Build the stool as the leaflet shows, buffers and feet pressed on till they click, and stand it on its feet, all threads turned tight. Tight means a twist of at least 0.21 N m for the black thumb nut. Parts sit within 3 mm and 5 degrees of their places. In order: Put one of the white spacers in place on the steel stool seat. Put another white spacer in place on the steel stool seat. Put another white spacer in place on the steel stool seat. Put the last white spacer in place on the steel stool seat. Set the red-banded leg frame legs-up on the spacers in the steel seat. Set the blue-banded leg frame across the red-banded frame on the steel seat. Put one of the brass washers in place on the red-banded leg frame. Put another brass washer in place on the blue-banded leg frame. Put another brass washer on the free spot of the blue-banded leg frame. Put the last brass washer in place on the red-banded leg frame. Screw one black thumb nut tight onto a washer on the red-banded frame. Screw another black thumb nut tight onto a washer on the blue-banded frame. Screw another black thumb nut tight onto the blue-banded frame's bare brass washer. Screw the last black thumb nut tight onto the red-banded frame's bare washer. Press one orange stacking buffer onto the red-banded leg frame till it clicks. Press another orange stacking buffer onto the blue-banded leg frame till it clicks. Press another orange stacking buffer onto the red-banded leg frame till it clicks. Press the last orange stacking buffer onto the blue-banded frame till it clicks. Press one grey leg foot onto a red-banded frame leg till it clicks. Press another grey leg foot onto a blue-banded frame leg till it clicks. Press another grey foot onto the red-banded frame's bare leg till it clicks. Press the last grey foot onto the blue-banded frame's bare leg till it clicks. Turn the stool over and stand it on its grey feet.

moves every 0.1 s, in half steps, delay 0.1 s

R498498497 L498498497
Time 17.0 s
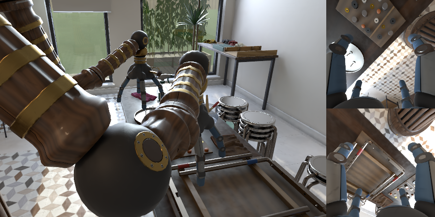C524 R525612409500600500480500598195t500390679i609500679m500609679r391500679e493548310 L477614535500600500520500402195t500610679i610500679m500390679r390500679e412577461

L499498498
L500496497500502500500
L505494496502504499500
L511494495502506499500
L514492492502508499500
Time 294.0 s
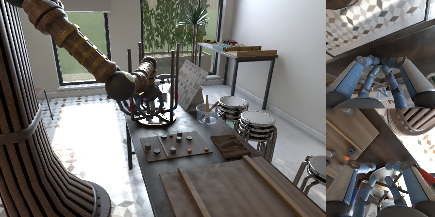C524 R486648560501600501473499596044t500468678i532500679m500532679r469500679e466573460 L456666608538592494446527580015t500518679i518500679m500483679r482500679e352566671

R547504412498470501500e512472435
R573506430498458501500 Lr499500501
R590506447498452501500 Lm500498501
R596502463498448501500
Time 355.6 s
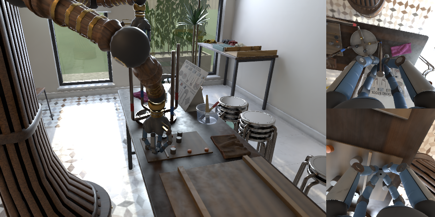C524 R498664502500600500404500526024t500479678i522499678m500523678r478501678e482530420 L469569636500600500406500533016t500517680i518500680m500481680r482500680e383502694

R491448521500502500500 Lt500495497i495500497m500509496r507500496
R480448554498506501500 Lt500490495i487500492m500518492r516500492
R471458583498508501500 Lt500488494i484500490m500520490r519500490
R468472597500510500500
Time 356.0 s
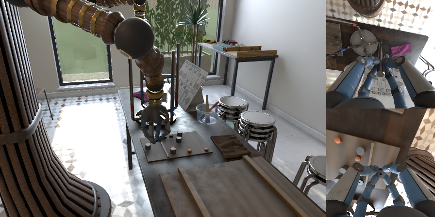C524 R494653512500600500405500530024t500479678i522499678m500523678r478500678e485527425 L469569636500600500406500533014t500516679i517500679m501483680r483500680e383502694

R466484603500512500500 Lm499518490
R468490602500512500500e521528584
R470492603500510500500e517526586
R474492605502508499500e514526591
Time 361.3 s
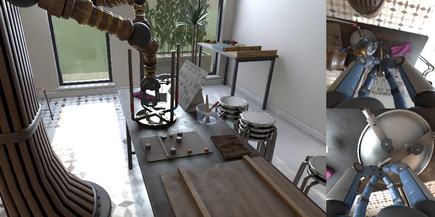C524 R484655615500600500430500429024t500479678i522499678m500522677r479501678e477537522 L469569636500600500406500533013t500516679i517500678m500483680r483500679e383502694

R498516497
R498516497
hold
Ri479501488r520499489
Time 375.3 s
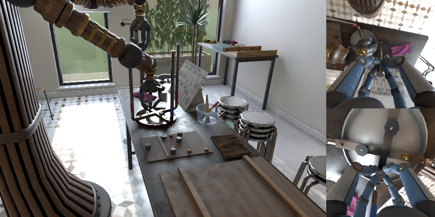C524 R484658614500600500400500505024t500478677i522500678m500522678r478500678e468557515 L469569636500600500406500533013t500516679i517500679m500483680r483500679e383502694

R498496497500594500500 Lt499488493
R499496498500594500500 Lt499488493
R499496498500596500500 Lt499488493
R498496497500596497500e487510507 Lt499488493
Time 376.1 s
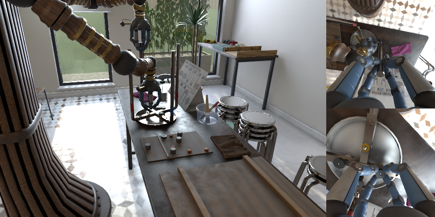C524 R484658614500600500498500600024t500478677i522500678m500522678r478500678e461565515 L469569636500600500406500533013t500516679i517500679m500483680r483500679e383502694

R499496498500600500500e484508509 Lt499488493
R498496497500600500500 Lt499488493
R498496497502600499500 Lt499488493m498518490
R498496497502600499500 Lt499488493
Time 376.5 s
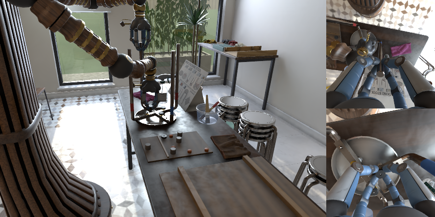C524 R484658614500600500569501573024t500478677i522500678m500522678r478500678e457568515 L469569636500600500406500533013t500516679i517500679m500483680r483500679e383502694

R499496498500596500500e487506512 Lt499488493
R499496498500564500500 Lt499488493
R498494497499524498500 Lt499488493i487499493
Rt500511494i482500490m501481489r518502490 Lt499488493
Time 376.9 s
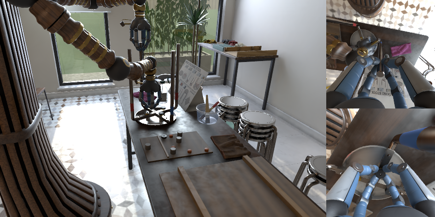C524 R484658614500600500597500523024t500478677i522500678m500522678r478500678e454571515 L469569636500600500406500533013t500516679i517500679m500483680r483500679e383502694

Rt500508496i486500493m501486492r514502493 Lt499488493
Lt499488494
Lt499488494
Lt499488493
R499492498 Lt498488493
Lt498488493
Ri485499492m502484492r515502492 Lt498488493
Rt500509495i484499491m502483491r516502491 Lt498488493
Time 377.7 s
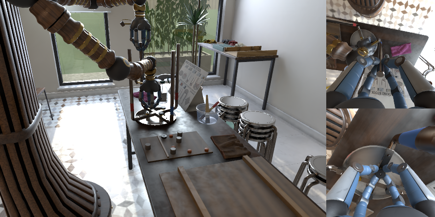C524 R484658614500600499597500523025t500478678i522500678m500522678r478500678e453571516 L469569636500600500406500533013t500516679i517500679m500483680r483500679e383502694

Rt500511495i482499490m502481490r518502490 Lt498488493
Rt500507496i489500494m501488494r511501494 Lt498488493
R498492497500496500500t500501499i498500499m500498499r502500499 Lt498488493
R498492497500488500500t500499500i501500500m500501500r499500500 Lt498488494
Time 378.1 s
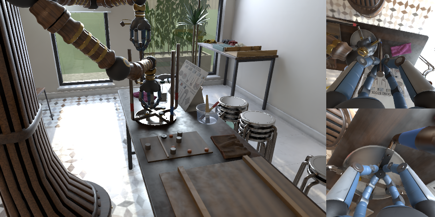C524 R484658614500600499597500523025t500477678i522500678m500522678r478500678e453571516 L469569636500600500406500533013t500516679i517500679m500483680r483500679e383502694

R498494497502478499500t500498500i501500500m500501500r499500500 Lt498488494
R498496497501460502500t500498500i502500500m500502500r498500500 Lt498488493
R498500497500430500500t500498500i503500500m500503500r498500500 Lt498488493
R499500498500408500500t500493500i508500500m500509499r492500500 Lt498488493
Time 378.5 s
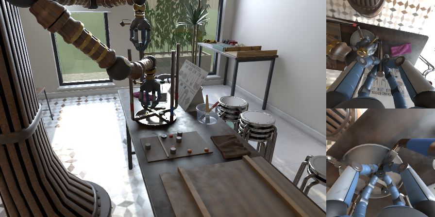C524 R484657614500600500583500555031t500475678i525500678m500525679r475500678e455570515 L469569636500600500406500533013t500516679i517500679m500483680r483500679e383502694

R498498497500402500500t500493501i508500500m500508500r492500500e523476508 Lt498488493
R500496497500400500500 Lt498488493
R499498496500400500500t500497501 Lt498488493
R498498497500402500500 Lt498488493
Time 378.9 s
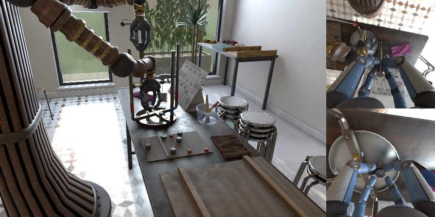C524 R484657615501600500530500595045t500468679i532500678m500533679r467500678e459567515 L469569636500600500406500533013t500516679i517500679m500483680r483500679e383502694

R498498497500404500500m500501500e519476509 Lt498488494
R500496497500404500500i501500500 Lt498488494
R500498497498404501500 Lt498488493
R498498497498406501500 Lt498488493
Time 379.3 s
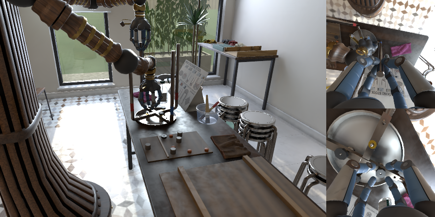C524 R484657614501600500457500590047t500467679i533500678m500533679r467500678e463563514 L469569636500600500406500533013t500516679i517500679m500483680r483500679e383502694

R498496497501406502500 Lt498488493
R499496498501404502500e515478507 Lt498488493
R499498498500404500500 Lt498488493
R498498497500406500500 Lt498488493
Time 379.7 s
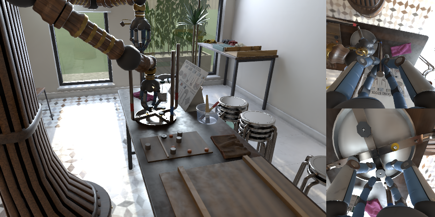C524 R484657614500600500404500528047t500467679i534500678m500534679r467500678e467558515 L469569636500600500406500533013t500516679i517500679m500483680r483500679e383502694

R498496497500406500500e511478509 Lt498488493
R499496496500406500500 Lt498488494
R500498497500406500500 Lt498488494
R499498498501406502500 Lt498488493
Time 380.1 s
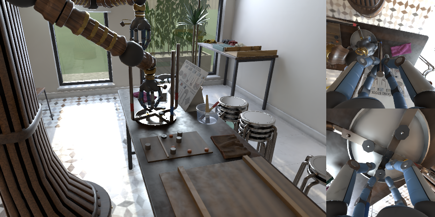C524 R484657614500600500406500465047t500467679i534500678m500534679r467500678e469555516 L469569636500600500406500533013t500516679i517500679m500483680r483500679e383502694

R499496498501404502500e508480511 Lt498488493
R499496498502404499500e515466514 Lt498488493
R498498497500432500500e513466518 Lt498488493
R500498497500472500500 Lt498488493
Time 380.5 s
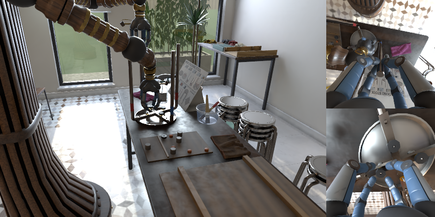C524 R484657614500600500456500410047t500467679i534500678m500534679r467500678e473548518 L469569636500600500406500533013t500516679i517500679m500483680r483500679e383502694

Lt498488493
Lt498488493
Lt498488493
Lt498488493
R498498497 Lt498488493
R498500497 Lt498488493
Lt498488493
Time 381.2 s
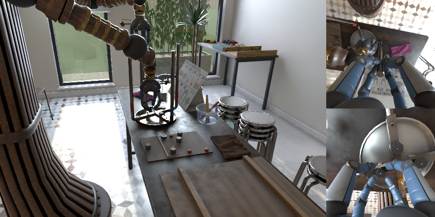C524 R484657614500600500458500409047t500467679i534500678m500534679r467500678e473548518 L469569636500600500406500533013t500516679i517500679m500483680r483500679e383502694

Lt498488493
Lt498488493
Lt498488493
Rt500504499i498500500m500497500r502500500 Lt498488493
R499498498500504500500t500510499i492500500m500491500r508500500 Lt498488493
R499500498500510500500t500512500i489500500m500488500r511500500 Lt498488493
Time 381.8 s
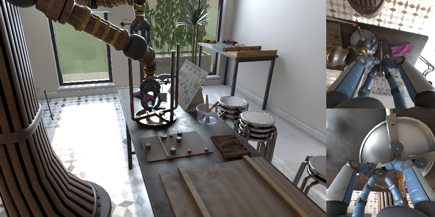C524 R484658614500600500457500410044t500469679i533500678m500532679r468500679e473548518 L469569636500600500406500533013t500516679i517500679m500483680r483500679e383502694

R498500497500518500500t500509500i489500500m500489500r511500500 Lt498488493
R498498497500534500500i495500500m500494500r505500500 Lt498488493
R498498497500562500500t500501500m500498499r501500500e483524500 Lt498488493r519501489
R498498497500584500500t500507496i492501495m499490494r509500495 Lt498488493
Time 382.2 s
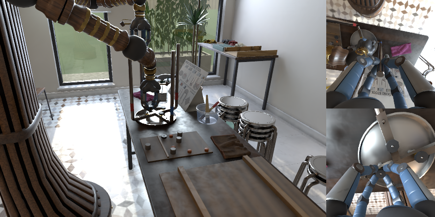C524 R484658615500600500438500421027t500477680i524500679m501524680r477500680e472549518 L469569636500600500406500533013t500516679i517500679m500483680r483500679e383502694

R498498497502594499500t500513493i483501491m499482490r517499491 Lt498488493
R498498497502596499500t500517491i479501488m499477487r521500488 Lt498488493
R498496497500594500500t500516491 Lt498488493
R498496497500594500500 Lt498488493
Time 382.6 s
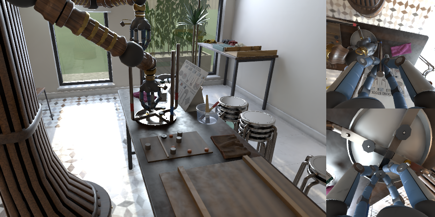C524 R484658614500600501402500482024t500479679i522500678m500522679r478500678e469555515 L469569636500600500406500533014t500516679i517500679m500483680r483500679e383502694

R498496497500596500500e487512507 Lt498488493
R496496498500596500500i481500489 Lt498488493
R497496500500594500500 Lt498488493
R497496500500594500500 Lt498488493
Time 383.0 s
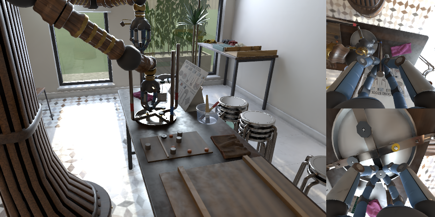C524 R484658614500600500420500560024t500479679i522500678m500522679r478500678e465560515 L469569636500600500406500533014t500516679i517500679m500483680r483500679e383502694

R496496498500596500500e485510511 Lt498488493
R497496500500596500500 Lt498488493
R497496500500596500500 Lt498488493
R498496497500598500500 Lt498488493
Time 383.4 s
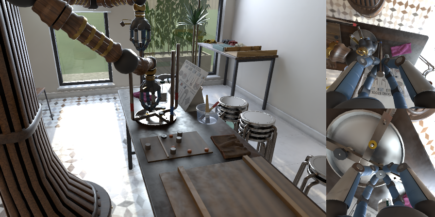C524 R484658614500600500483500598024t500479679i522500678m500522679r478500678e462564515 L469569636500600500406500533014t500516679i517500679m500483680r483500679e383502694

R499496498500598500500e484512509 Lt498488493
R497496500500600500500 Lt498488493
R497496500499600498500 Lt498488493r519500489
R499496498500600500500e483510510 Lt498488493
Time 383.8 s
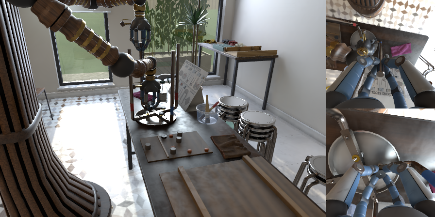C524 R484658614500600500548501588024t500479679i522500678m500522679r478500678e459567515 L469569636500600500406500533014t500516679i517500679m500483680r483500679e383502694

R499496498502600499500 Lt498488493
R499496498502600499500 Lt498488494
R499496498500576500500 Lt498488494
R499496498500536500500 Lt498488493
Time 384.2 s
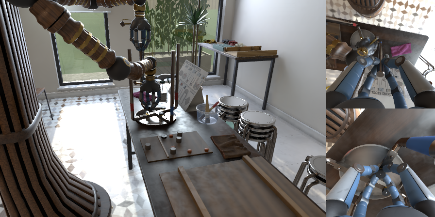C524 R484658614499600500595501531024t500479679i522500678m500522679r478500678e454571515 L469569636500600500406500533014t500516679i517500679m500483680r483500679e383502694

Lt498488493
Lt498488493
Lt498488493
R499496498500496500500t500508496i490499495m500489494r511500494 Lt498488493
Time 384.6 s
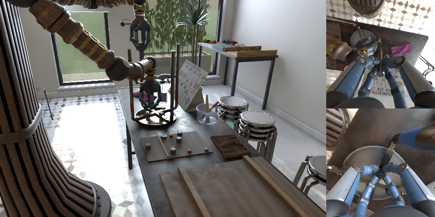C524 R484658614499600500597501523024t500479679i522500678m500522679r478500678e453572516 L469569636500600500406500533013t500516679i517500679m500483680r483500679e383502694

R499496498500494500500t500499500i499500500m500499500r501500500 Lt498488493
R498496497502486499500i501500500m500501500r499500500e510490503 Lt498488493
R498496497502476499500t500499500i502500500m501502500r499501500 Lt498488493
R498496497500456500500t500499499i502500499m501502499r499501499 Lt498488493
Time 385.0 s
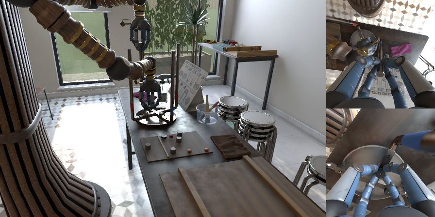C524 R484658614500600500595500531028t500477679i523500679m499524679r476499679e454571515 L469569636500600500406500533013t500516679i517500679m500483680r483500679e383502694

R498498497500424500500t500498499i502500499m501502499r498501499 Lt498488494
R499498498500406500500t500492500i508500501m500508500r491500500 Lt498488494
R499498498500400500500t500491500i510500501m500510500r489500500 Lt498488493
R499498496500400500500i507500501m500507500r492500500e522476506 Lt498488493
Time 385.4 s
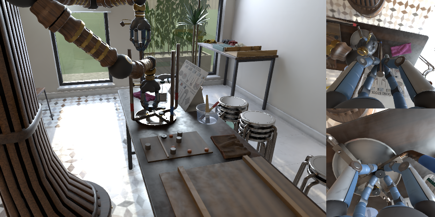C524 R484658615500600500561500579038t500471679i529500678m500529678r471500678e456569515 L469569636500600500406500533014t500516679i517500679m500483680r483500679e383502694

R499498496500400500500t500497500r497500500 Lt498488493
R499496498500402500500 Lt498488493
R498498497498404501500 Lt498488493
R500496497500404500500e519476509 Lt498488493
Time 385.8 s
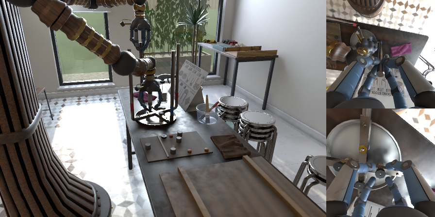C524 R484658614500600500479501598048t500466679i533500679m500534678r466500678e461564515 L469569636500600500406500533013t500516679i517500679m500483680r483500679e383502694

R499498498501406502500 Lt498488493
R498496497500406500500 Lt498488493
R498498497500404500500 Lt498488493
R499496498500404500500e514476512 Lt498488493
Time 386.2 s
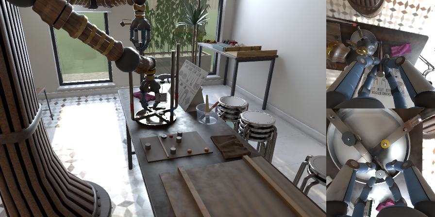C524 R484658614500600500424500565048t500466679i533500679m500534678r466500678e464561515 L469569636500600500406500533013t500516679i517500679m500483680r483500679e383502694

R498498497500406500500 Lt498488494
R499498498500406500500 Lt498488494i487500493
R499498496500406500500 Lt498488493
R498496497500406500500e511478512 Lt498488493
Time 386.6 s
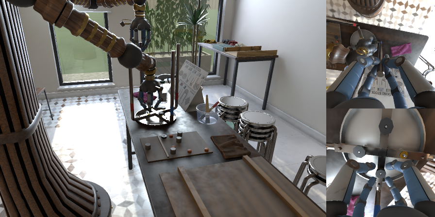C524 R484658614500600500401500488048t500466679i533500679m500534678r466500678e468556515 L469569636500600500406500533013t500516679i517500679m500483680r483500679e383502694

R499496498501406502500 Lt498488493
R500498497501404502500 Lt498488493
R500498497500404500500e508480511 Lt498488493
R498496497500408500500e518458522 Lt498488493
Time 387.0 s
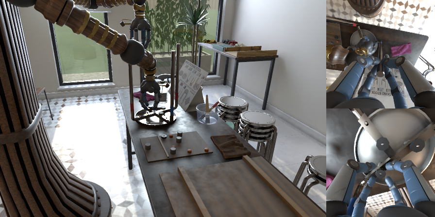C524 R484658614500600500428500430048t500466679i533500679m500534678r466500678e470553516 L469569636500600500406500533013t500516679i517500679m500483680r483500679e383502694

R498496497500438500500e515460521 Lt498488493
R500496497 Lt498488493
Lt498488494
Lt498488494
